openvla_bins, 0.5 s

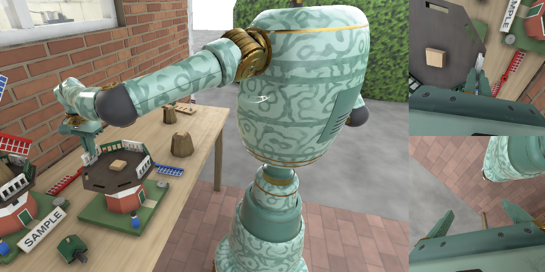R 448 -28 1199, 1 86 51, -74 34 -57, 110. L -389 52 787, 0 85 52, -96 -14 24, 7. Base. Camera 1402, -1 -86 -51

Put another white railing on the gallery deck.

128 128 128 128 128 128 255 128 134 132 127 128 127 0 128 128 128
